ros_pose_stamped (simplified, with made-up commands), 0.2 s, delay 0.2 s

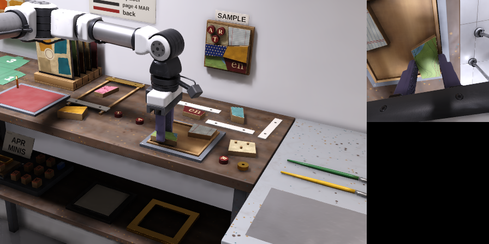R 638 -281 34, 0 -1 -100, -98 -20 0, 36. Camera -239 -882 592, 76 48 -44, 55 -83 5
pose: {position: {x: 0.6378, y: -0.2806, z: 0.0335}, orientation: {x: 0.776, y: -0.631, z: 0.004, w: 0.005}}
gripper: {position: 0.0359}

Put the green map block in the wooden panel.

pose: {position: {x: 0.6365, y: -0.2786, z: 0.0261}, orientation: {x: 0.776, y: -0.631, z: 0.005, w: 0.005}}
gripper: {position: 0.0259}
